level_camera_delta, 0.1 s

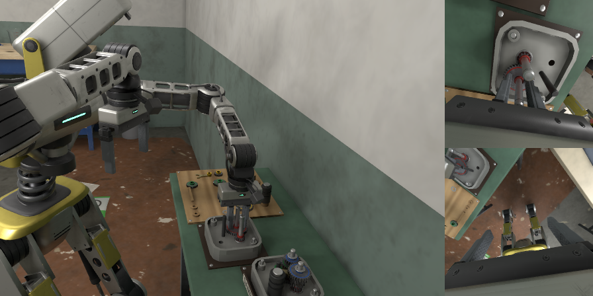R -189 333 690, 0 100 0, -37 0 -93, 110. L 72 579 804, 0 100 0, -97 0 -23, 28. Base. Camera 621, 2 40 92, 100 -5 0

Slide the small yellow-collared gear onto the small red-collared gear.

R500500500 L500494500
